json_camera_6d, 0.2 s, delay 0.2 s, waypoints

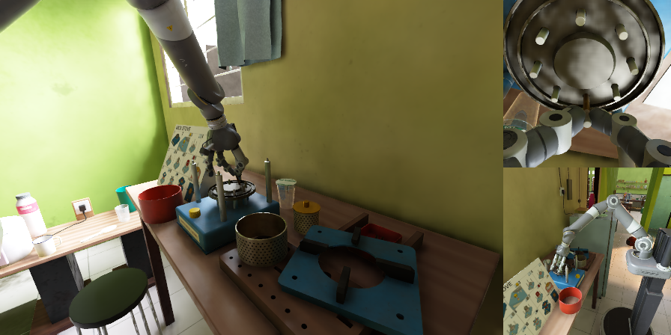R -59 12 787, 25 81 54, -81 -13 57, 1, tips 0 -13 175, 30 94 176, 0 11 177, -30 99 175. Base. Camera 400, -7 -96 -28
{"arm": {"position": [-0.059, 0.012, 0.787], "rotation": [-0.529, 0.578, -0.622, -0.812, -0.131, 0.569], "gripper": 0.001, "thumb": [0.000, -0.013, 0.175], "index": [0.030, 0.094, 0.176], "middle": [0.000, 0.011, 0.177], "ring": [-0.030, 0.099, 0.175]}, "base": [0.000, 0.000, 0.000]}

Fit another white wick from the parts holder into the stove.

{"arm": {"position": [-0.055, 0.006, 0.789], "rotation": [-0.535, 0.501, -0.681, -0.825, -0.136, 0.548], "gripper": 0.000, "thumb": [0.000, 0.013, 0.160], "index": [0.030, 0.095, 0.176], "middle": [0.000, -0.030, 0.151], "ring": [-0.030, 0.095, 0.176]}, "base": [0.000, 0.000, 0.000]}
